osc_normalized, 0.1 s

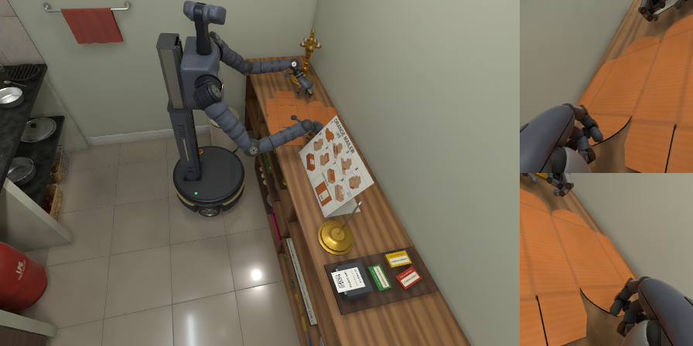R 658 -115 22, 15 15 -98, 70 68 21, 28, tips 17 17 106, 16 76 107, 6 44 75, -10 40 66, -21 39 60. L 663 231 20, 14 -15 -98, -68 70 -20, 28, tips 17 -17 106, 16 -76 107, 6 -43 75, -10 -40 66, -21 -39 59. Base. Camera 189 -1262 1186, 9 59 -80, 100 -6 7

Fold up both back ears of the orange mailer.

[-0.008, 0.011, -0.038, 0.000, 0.000, 0.000, 0.43, 0.000, 0.000, 0.000, 0.000, 0.000, 0.000, 0.000, 0.000, 0.000, 0.000, 0.000, 0.000, 0.000, 0.000, 0.000, -0.009, -0.016, -0.031, 0.000, 0.000, 0.000, 0.43, 0.000, 0.000, 0.000, 0.000, 0.000, 0.000, 0.000, 0.000, 0.000, 0.000, 0.000, 0.000, 0.000, 0.000, 0.000, 0.000, 0.000, 0.000]
